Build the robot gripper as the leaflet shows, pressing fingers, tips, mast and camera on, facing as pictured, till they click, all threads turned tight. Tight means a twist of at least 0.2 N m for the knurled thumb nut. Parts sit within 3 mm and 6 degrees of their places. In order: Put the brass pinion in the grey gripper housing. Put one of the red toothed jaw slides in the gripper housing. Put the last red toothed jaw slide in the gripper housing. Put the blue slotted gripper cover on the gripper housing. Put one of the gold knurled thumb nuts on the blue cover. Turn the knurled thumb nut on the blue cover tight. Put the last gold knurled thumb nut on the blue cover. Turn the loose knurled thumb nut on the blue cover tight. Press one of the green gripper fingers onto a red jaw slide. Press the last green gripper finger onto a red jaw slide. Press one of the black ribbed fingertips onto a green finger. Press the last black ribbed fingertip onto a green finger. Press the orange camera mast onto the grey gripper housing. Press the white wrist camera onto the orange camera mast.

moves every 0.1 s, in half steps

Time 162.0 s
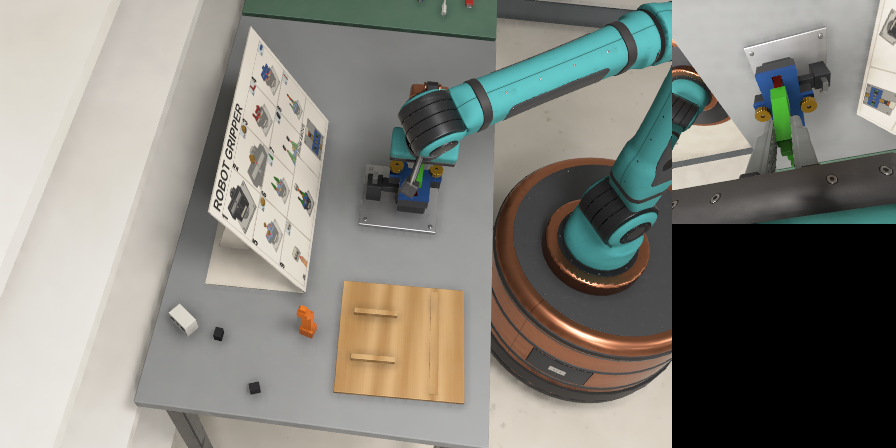C558 R543768455504593536401500512017

R502508502
R502508500
R502510500
R502510500
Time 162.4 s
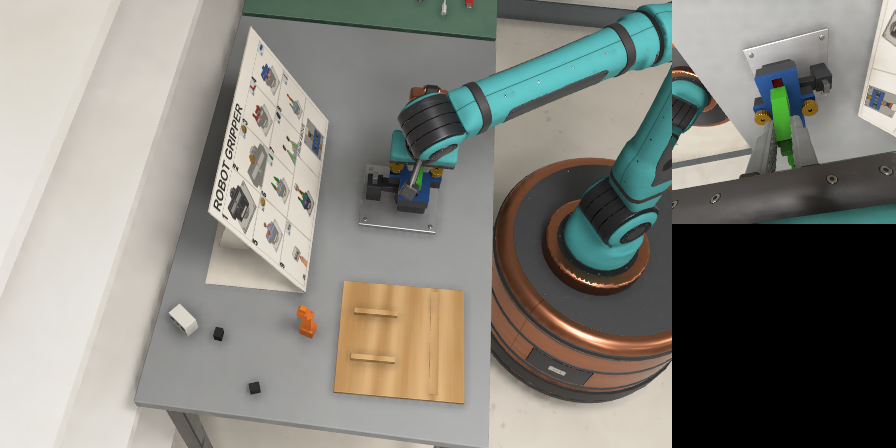C558 R543770455504593536401500512017

R502510502
R502508502
R502508502
R502510500
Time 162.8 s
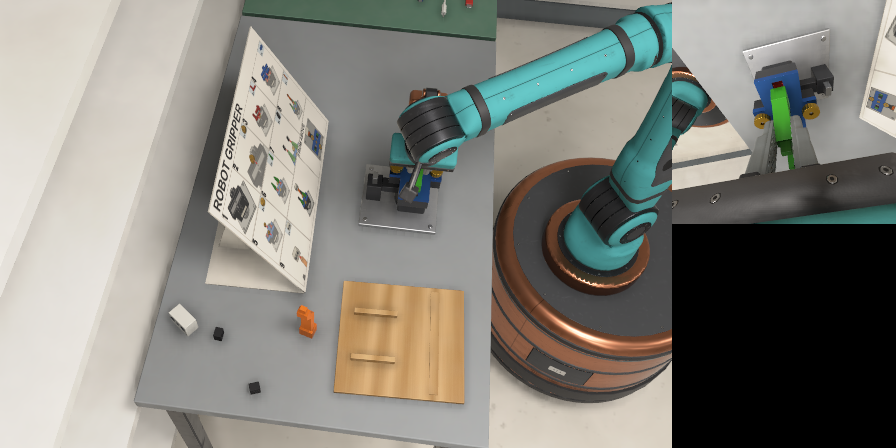C558 R543772455504593536401500512017

R502510500
R502512500
R500516500
R500520502
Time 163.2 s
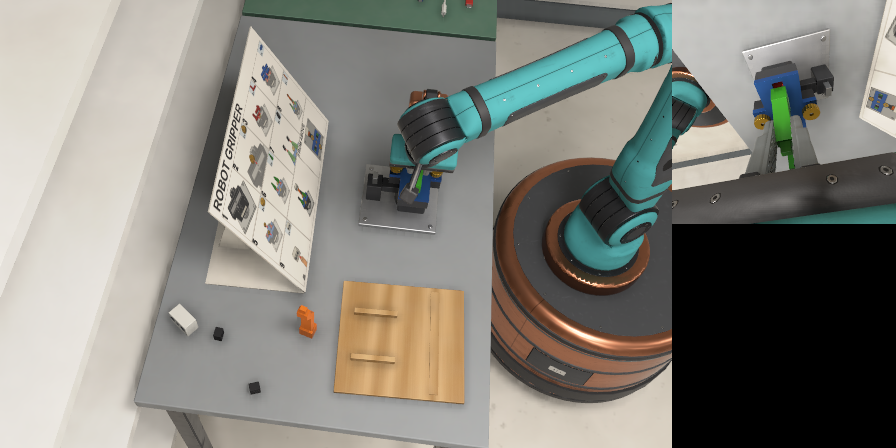C558 R543772455504593537401500512017

R502498500500500500500
R502498502
hold
hold
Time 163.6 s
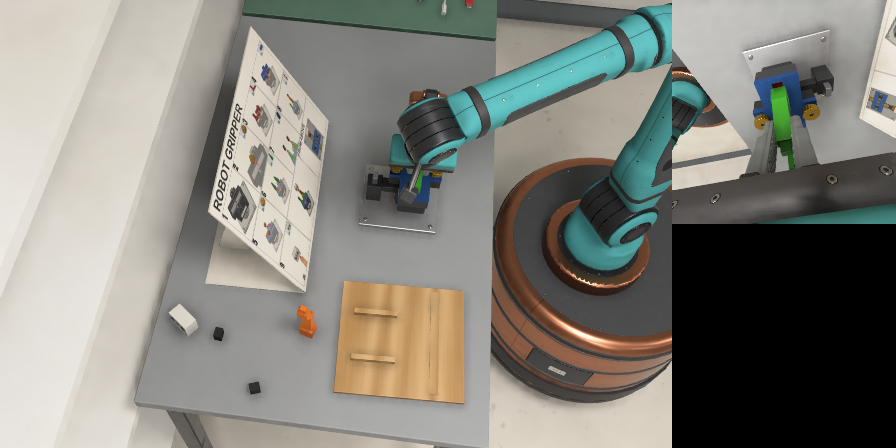C558 R543772455504593536401500512017

R502498502
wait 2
R502496502498498500500
R502494502
hold
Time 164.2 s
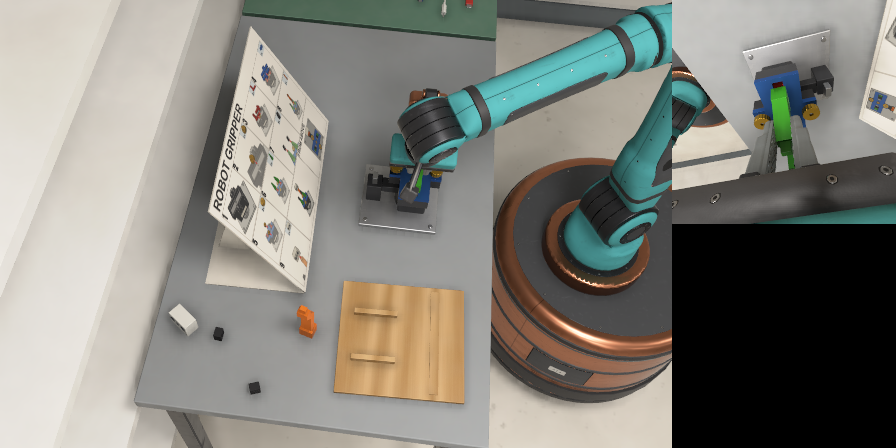C558 R543772455504593536401500511017

hold
R502498500
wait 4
R502498502500500500514
hold
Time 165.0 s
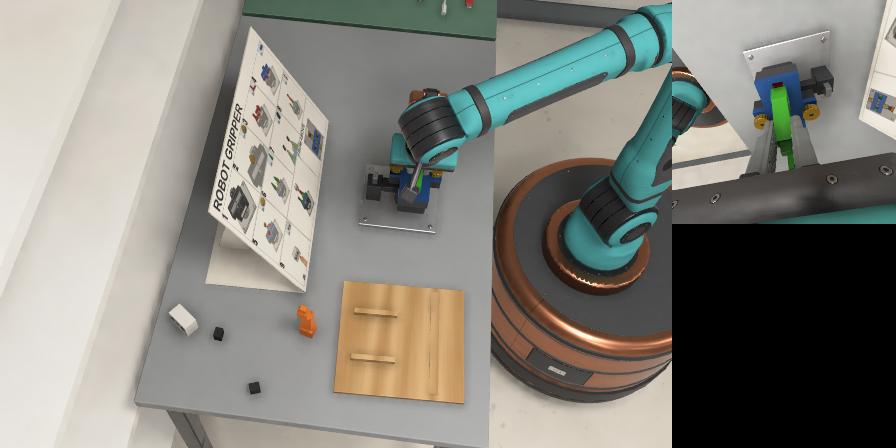C558 R543772455504593536401500511023

hold
hold
R502488500
R502474500
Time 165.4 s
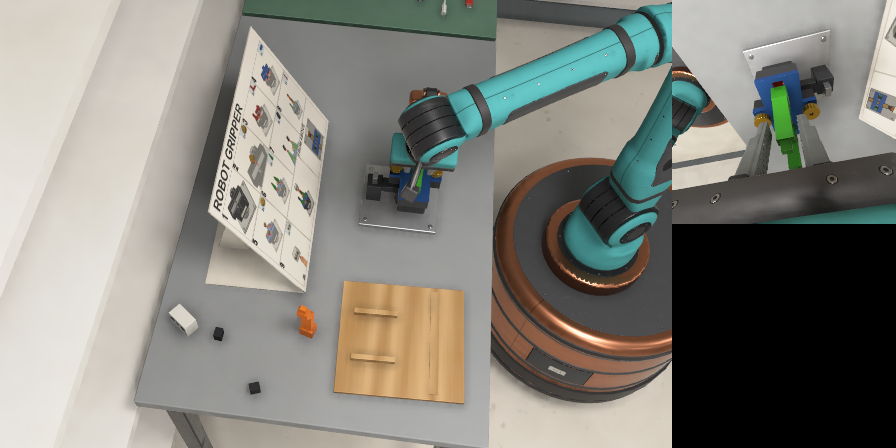C558 R543771455504593536401500511031

R502454500
R500438502
R497436492
R491446475500498500500
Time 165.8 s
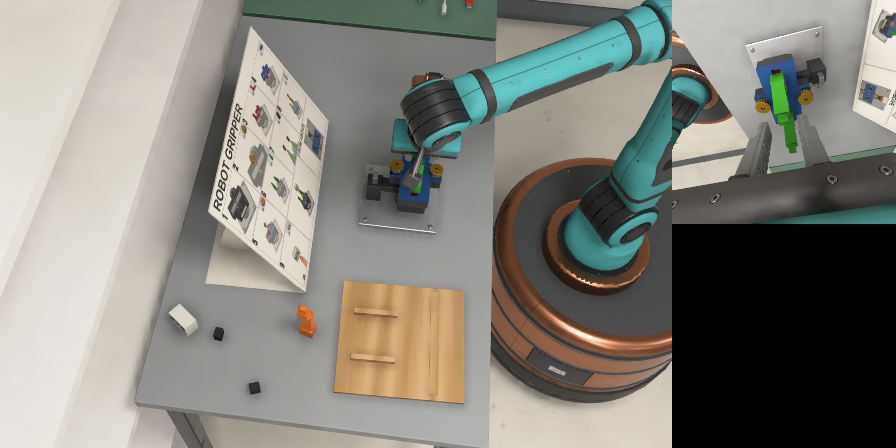C558 R543761455504593536401500511031

R478464442498486500503
R458476410496470500500
R442484385492452499500
R430492372488442498500
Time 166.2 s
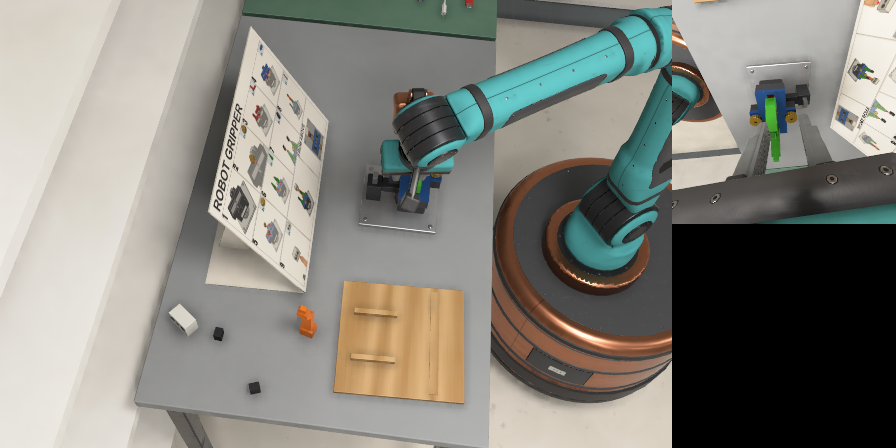C558 R535757438497594533400500491034

R424498371486434497500
R419504372486432498500
R413510374486430497500
R412516374487432495500
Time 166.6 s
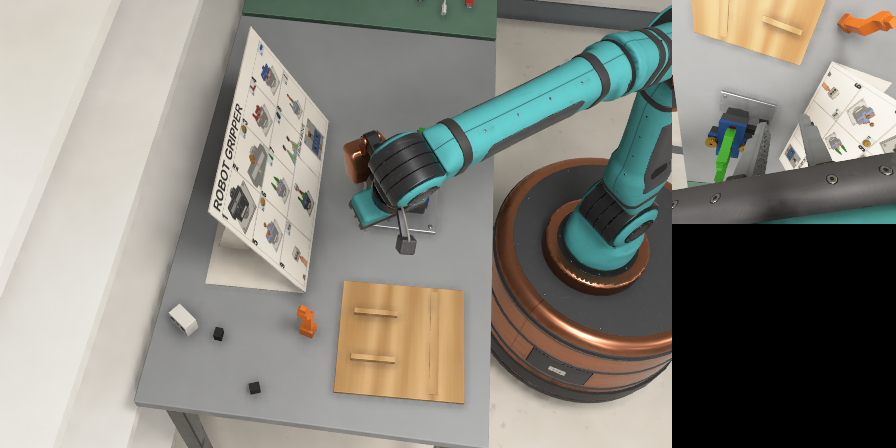C558 R520758415488597523413501451034

R409520377487432494500
R407524380488432493500
R408530384489430491500
R405536388490432490500
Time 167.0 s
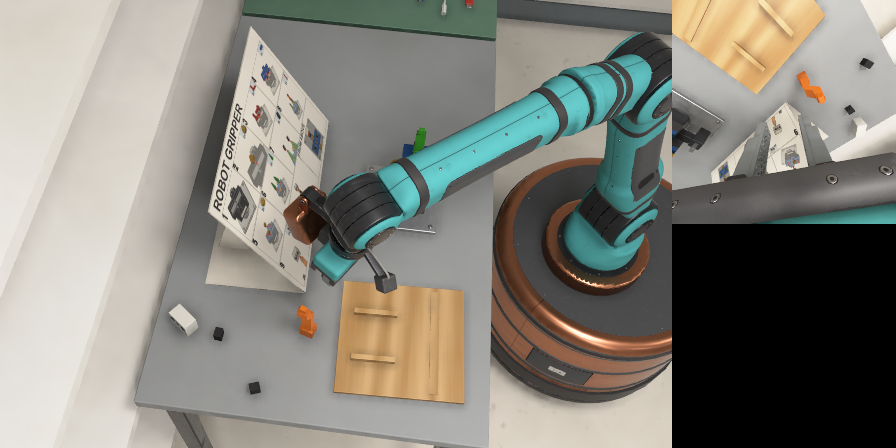C558 R503763394487598511441501420034

R405544395491432489500
R402552399492432488500
R403562406494430488500
R405570413495432487500
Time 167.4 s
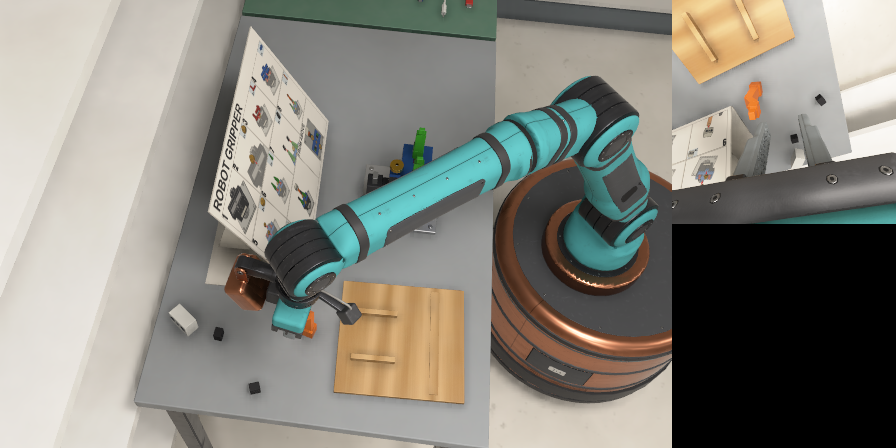C558 R486773375492600503479501402034

R413582424497432488500
R421594438498436488500
R437598455499446490500
R455592472498462492500
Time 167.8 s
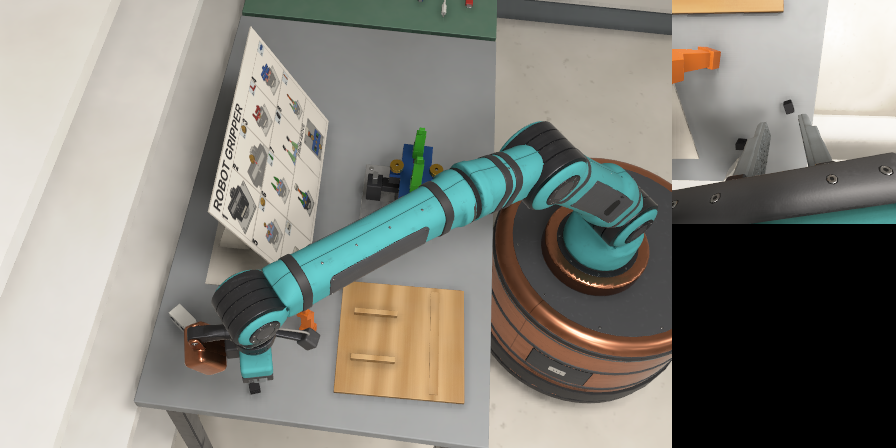C558 R473790364499600501516501401034

R476574487499476496500
R489550496
R498528500
R500512502
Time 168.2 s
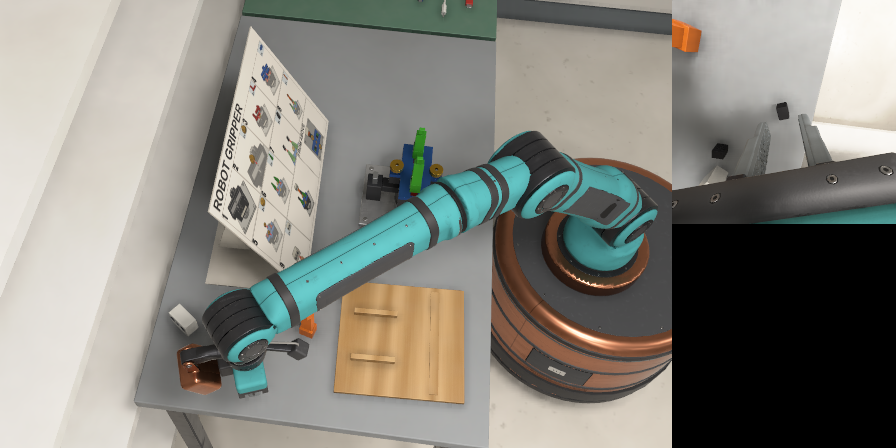C558 R470799363500600500524500403034

hold
hold
R501496502
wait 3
R501496502
hold
hold
R503506505
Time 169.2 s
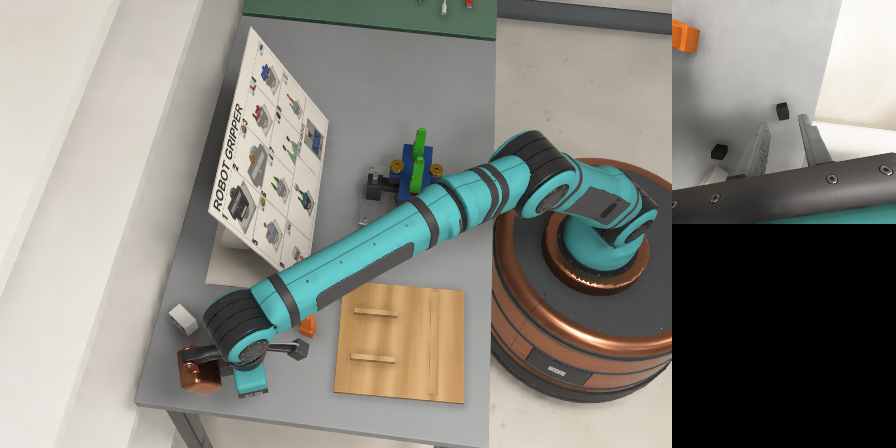C558 R470799363500600500524500403034

R503520505500498500500
R503534505
R501542502
R501540502
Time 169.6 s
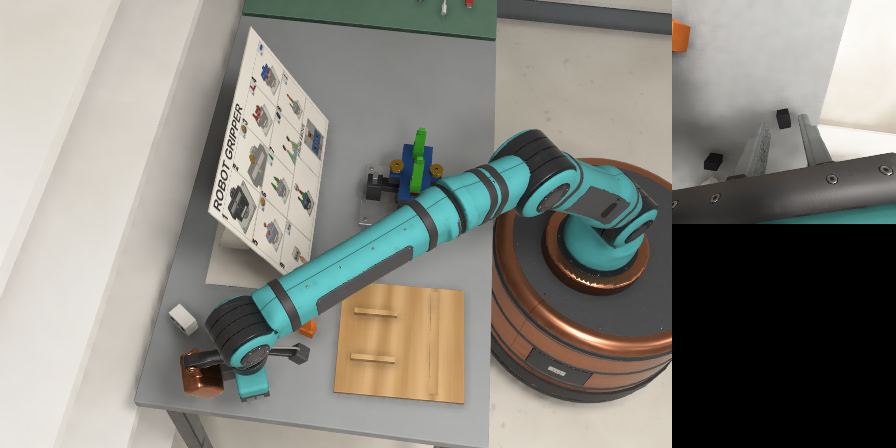C558 R470806363500600500524500403034

R501534502
R501522502
R501514502
R501506502
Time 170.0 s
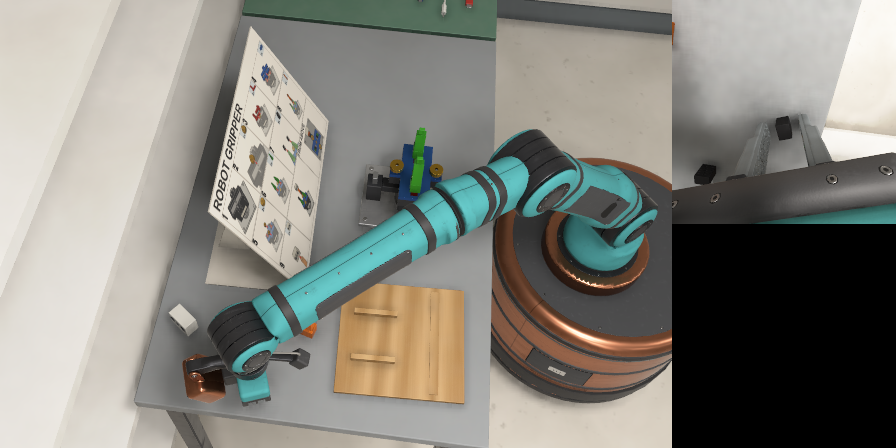C558 R470811363500600500524500403034

hold
hold
R501496502500500500466
hold
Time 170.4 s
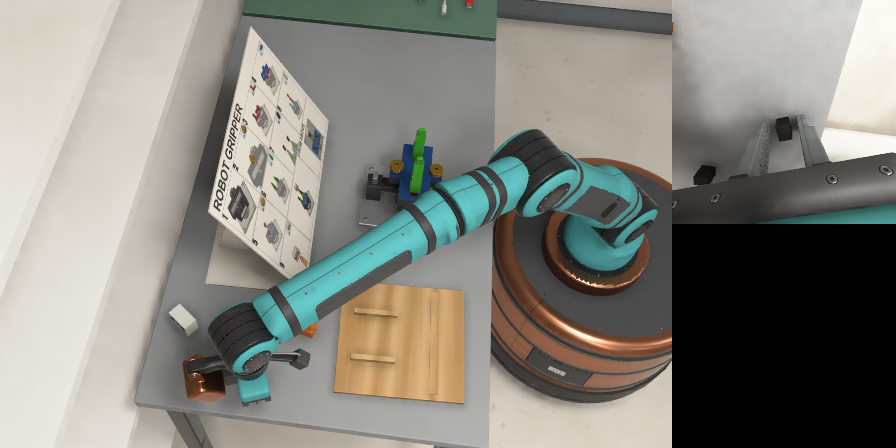C558 R471811363500600500524500403019

hold
hold
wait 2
R501482502
R501464504
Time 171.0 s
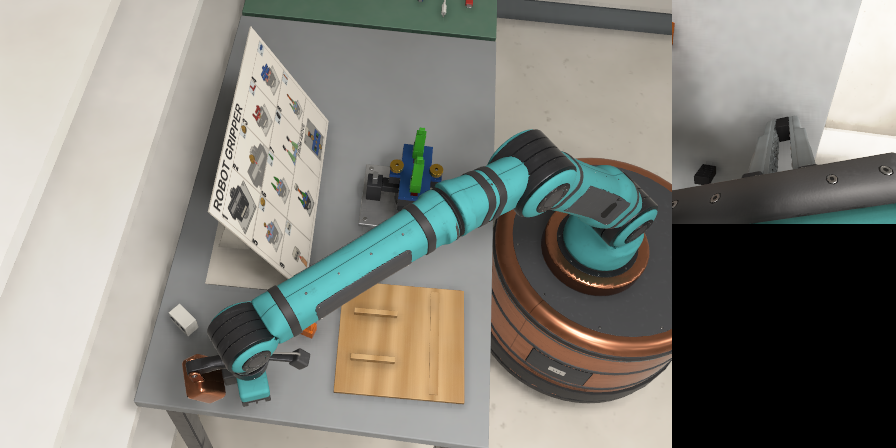C558 R470810363500600500524500403014

R503432511500502502500
R508406525500504500500
R518388550498506500500
R529386575498508500500
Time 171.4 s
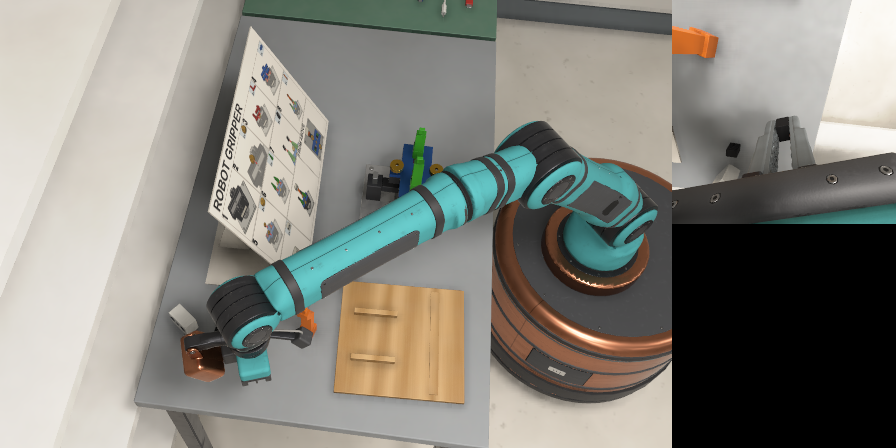C558 R472794368500600500522500402014

R540394595500510500500
R548404607500512500500
R554420615500512500500
R560432619500512500500
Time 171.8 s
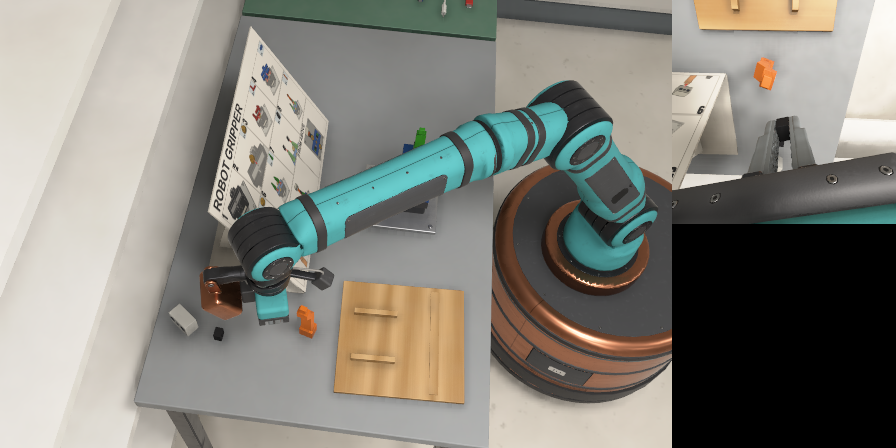C558 R481778387500600499515499401014

R565440622500512500500
R569446623500512498500
R573452624500512498500
R576458622502512500500
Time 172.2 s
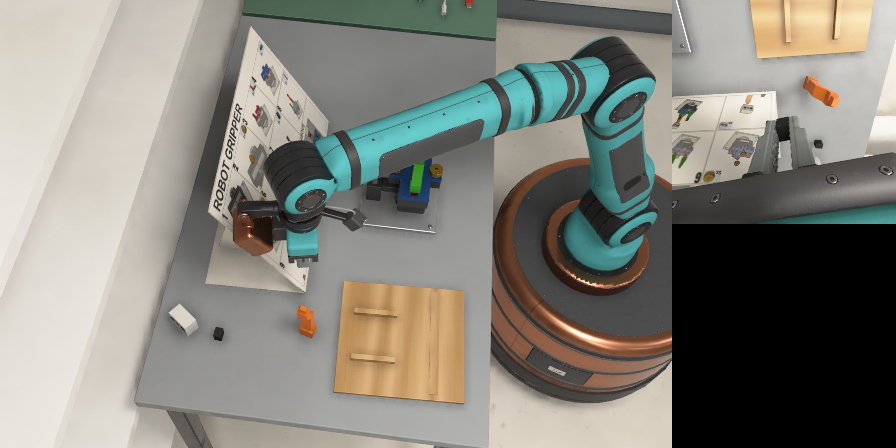C558 R493769409500600499507499400014

R578462623502512500500
R580466621502512500500
R583470620500512500500
R587474618500512500500
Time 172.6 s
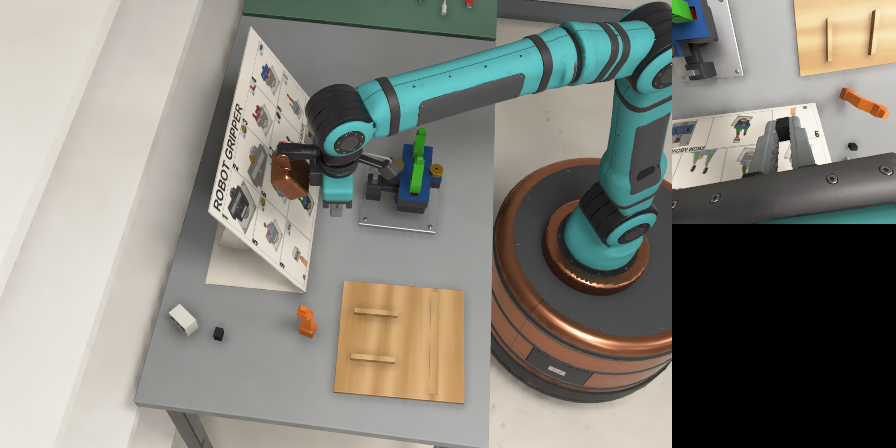C558 R507763430500600499500499400014

R591476617500512500500
R593478615502512498500
R595480613502512498500
R596484611502512500500
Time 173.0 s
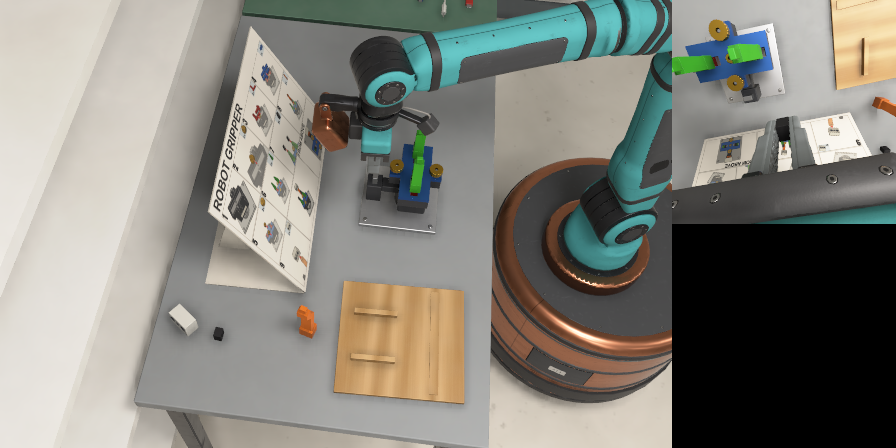C558 R523760451500600499492499400014

R598488608500512500500
R597492600500510500500
R587496583502508500500
R573502566
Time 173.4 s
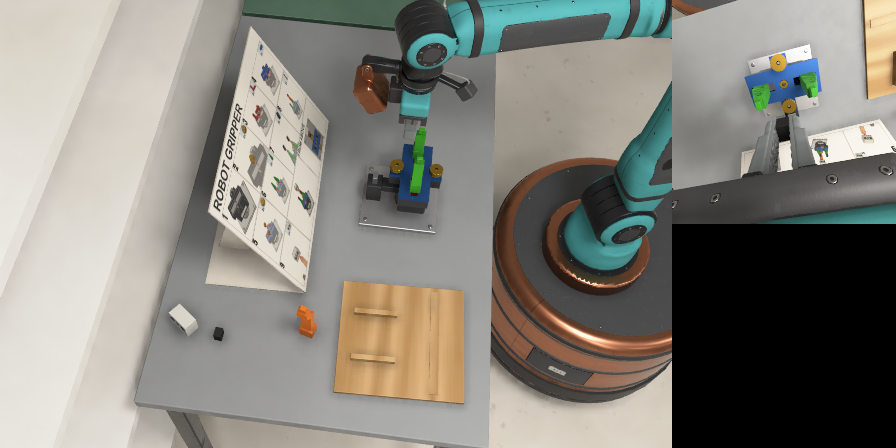C558 R540759468500600499486499401014

R550506542502502500500
R532510526
R516506512
hold
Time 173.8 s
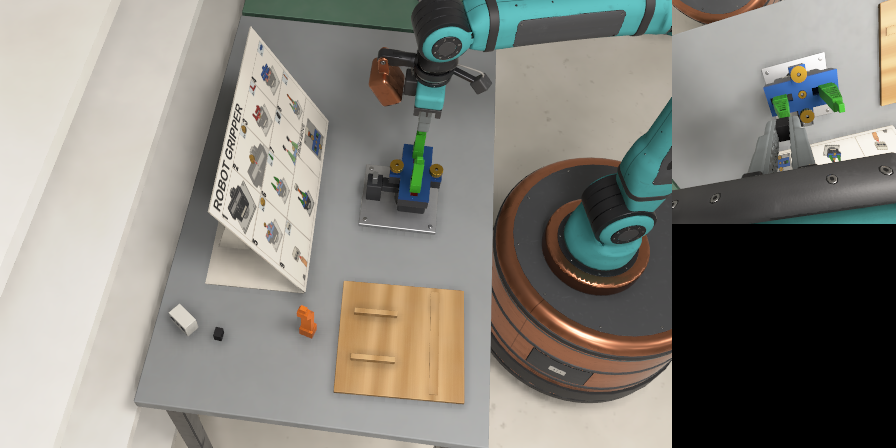C558 R545761473500600499486499401014

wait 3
R502498500
R502500498
hold
hold
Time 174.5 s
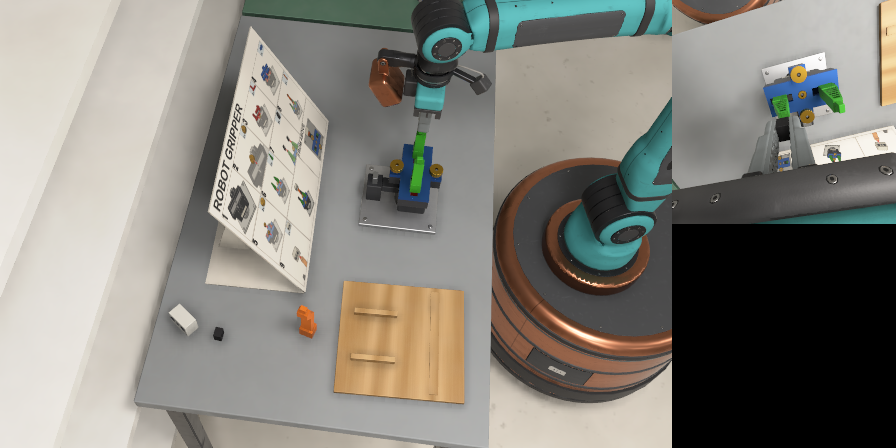C558 R545761472500600499486499401014

hold
R502498500
R502500498502498502500
R502500498503498504500
R502504498503498504500
R502506500
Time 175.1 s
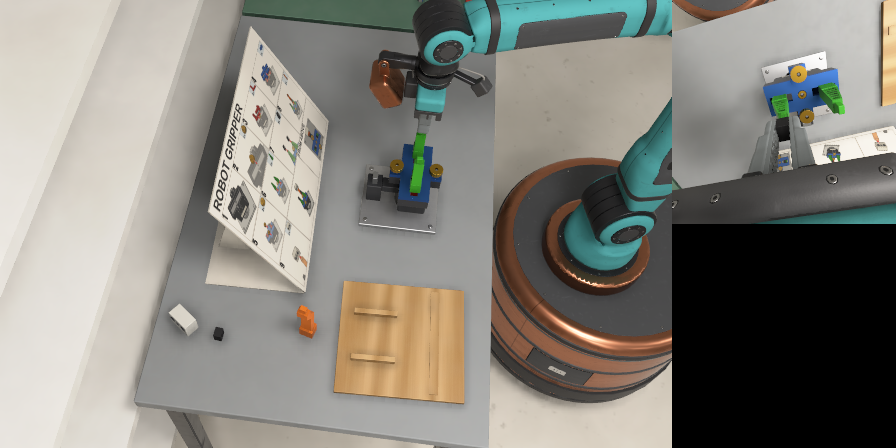C558 R545761472499600500487500401014

R502510500
R502510500
R502512500
R502512500
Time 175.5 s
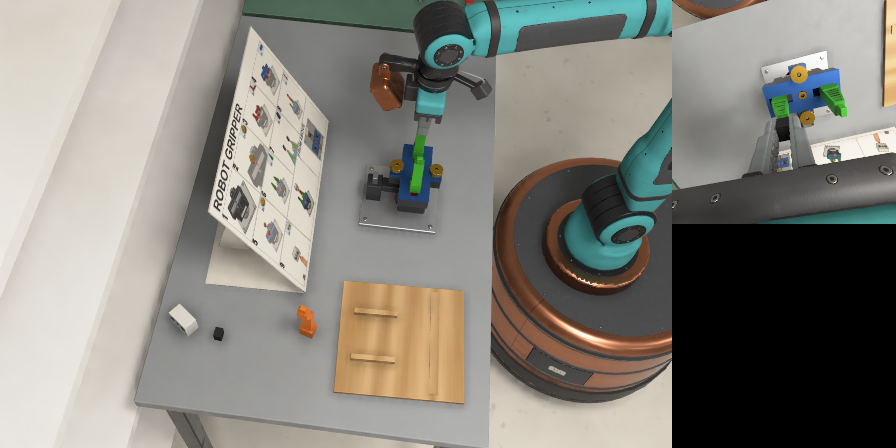C558 R545763472498600501487500401014

R502514500
R502514500
R502516500
R502518500
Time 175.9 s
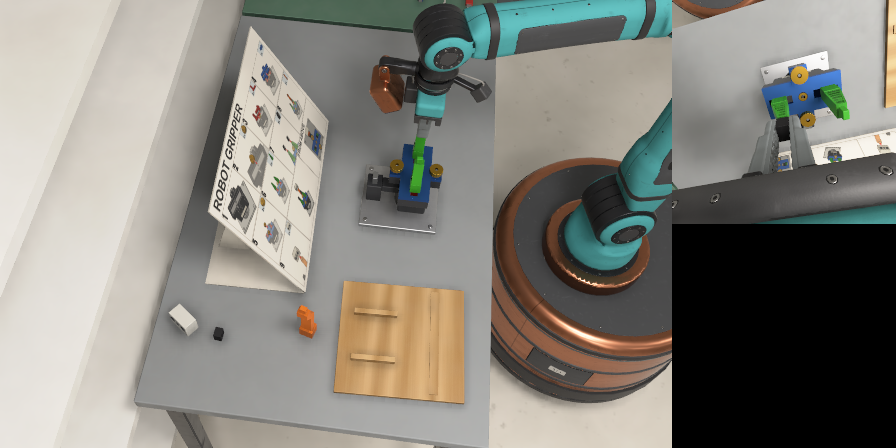C558 R545765472498600501487500401014

R502516500
R502516500
R502498500
hold
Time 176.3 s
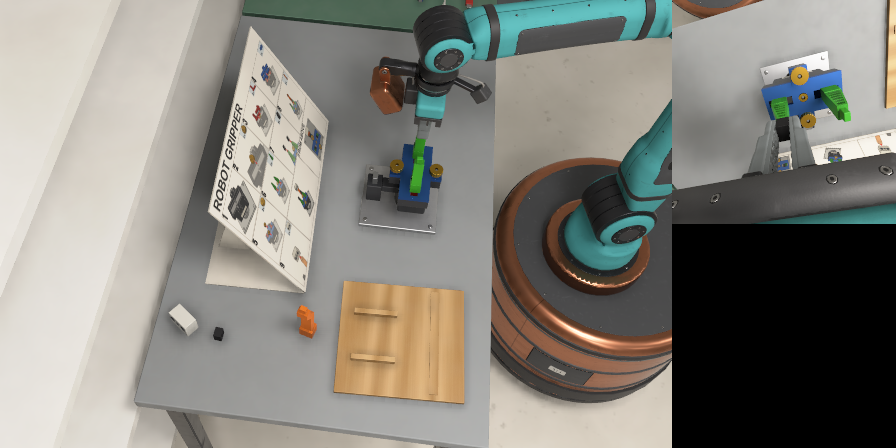C558 R545765472498600501487500401014

hold
hold
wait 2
R500498502
R500496502
